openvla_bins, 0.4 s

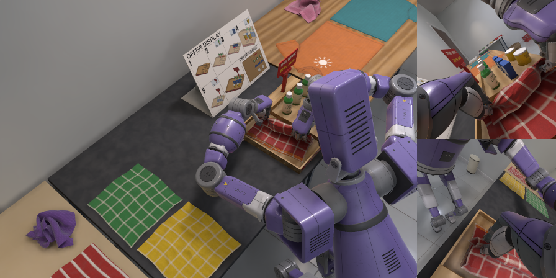R 372 -7 1532, 17 49 85, -63 72 -29, 0, tips 15 37 125, 21 49 125, 4 48 126, -13 47 122. L 234 -94 1610, 22 46 86, -63 74 -23, 0, tips 15 -37 125, 20 -51 126, 3 -49 126, -13 -47 122. Base. Camera 1256, -3 -64 -77

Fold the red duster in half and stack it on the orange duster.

141 107 123 136 132 124 0 128 128 128 128 128 128 128 128 128 128 128 128 139 106 123 141 135 121 0 128 128 128 128 128 128 128 128 128 128 128 128 128 128 128
